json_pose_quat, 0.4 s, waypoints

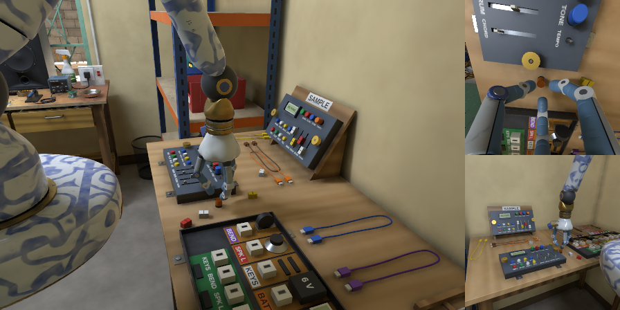R 441 112 46, 0 1 -100, 92 -40 0, 26, tips 0 -21 147, 18 10 147, -18 10 147. Base. Camera 269 -465 426, 30 85 -43, 95 -32 1
{"arm": {"position": [0.441, 0.112, 0.046], "rotation": [0.003, -0.835, -0.550, -0.003], "gripper": 0.026, "thumb": [0.000, -0.021, 0.147], "index": [0.018, 0.010, 0.147], "middle": [-0.018, 0.010, 0.147]}, "base": [0.000, 0.000, 0.000]}

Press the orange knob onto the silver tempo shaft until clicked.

{"arm": {"position": [0.441, 0.112, 0.042], "rotation": [0.002, -0.835, -0.550, -0.002], "thumb": [0.000, -0.021, 0.146]}}
